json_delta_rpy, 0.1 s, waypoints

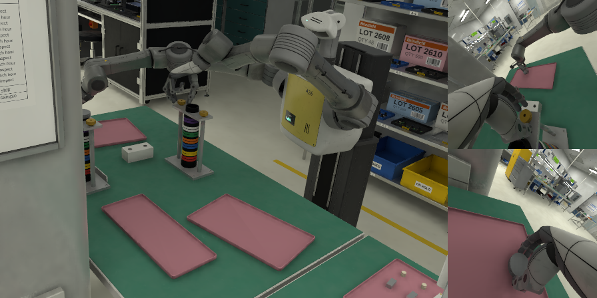R 854 -469 20, 0 0 -100, 86 -51 0, 46, tips 13 19 134, 26 81 135, 7 81 135, -11 43 70. L 534 -133 233, 0 0 -100, -77 64 0, 34, tips 14 -25 134, 26 -76 136, 6 -75 134, -11 -44 65. Base. Camera 1109 1216 755, -44 -79 -43, -89 45 9

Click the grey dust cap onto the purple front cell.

{"right": {"position": {"x": 0.2, "y": 0.5, "z": 3.7}, "rotation": {"roll": 0.1, "pitch": 0.2, "yaw": 0.2}, "grip": 0.30, "thumb": {"thumb_x": 0.8, "thumb_y": 13.9, "thumb_z": -1.8}, "index": {"index_x": -1.0, "index_y": -7.1, "index_z": -0.9}, "middle": {"middle_x": 0.0, "middle_y": -6.7, "middle_z": -0.8}, "ring": {"ring_x": 0.0, "ring_y": 0.0, "ring_z": -2.9}}, "left": {"position": {"x": 7.1, "y": 3.5, "z": 17.1}, "rotation": {"roll": 0.0, "pitch": 0.0, "yaw": 0.1}, "grip": 0.36, "thumb": {"thumb_x": -0.2, "thumb_y": 0.8, "thumb_z": 0.0}, "index": {"index_x": 0.0, "index_y": -0.6, "index_z": 0.0}, "middle": {"middle_x": 0.3, "middle_y": -2.1, "middle_z": 0.5}, "ring": {"ring_x": 0.0, "ring_y": 0.4, "ring_z": 4.8}}, "base": {"forward": 0.1, "left": 0.1, "turn_left": 0.0}}
